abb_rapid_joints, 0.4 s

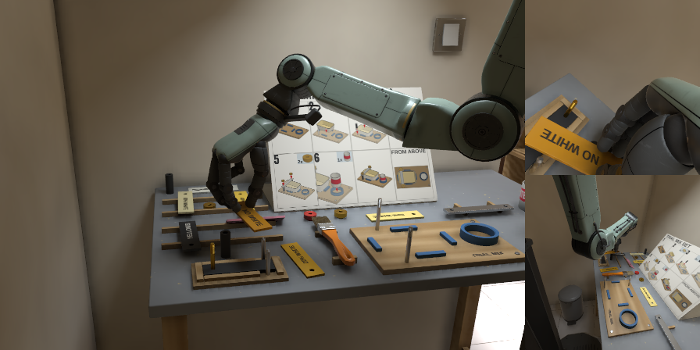R joints -48 7 97 29 -81 -49, 325 437 110, -2 0 -100, -15 99 0, 16, tips 18 37 149, 31 68 150, 8 75 149, -14 51 68. Torso joints 824. Base. Camera -542 558 472, 93 -17 -33, -18 -98 1
MoveAbsJ [-47.9,7.3,97.2,29.0,-80.9,-49.0], vmax, fine, tool0;
g_MoveTo 15.6;
Set_thumb [17.8,36.6,148.6];
Set_index [30.9,68.1,150.1];
Set_middle [8.1,74.5,149.4];
Set_ring [-13.6,50.8,67.9];
Set_torso [824.1];
Set_base [0.0,0.0,0.0];

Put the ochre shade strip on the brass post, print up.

MoveAbsJ [-49.3,18.2,81.9,36.6,-92.0,-73.1], vmax, fine, tool0;
g_MoveTo 0.9;
Set_thumb [20.4,47.3,145.9];
Set_index [30.0,63.2,148.0];
Set_middle [7.8,71.0,147.9];
Set_ring [-13.5,50.5,68.6];
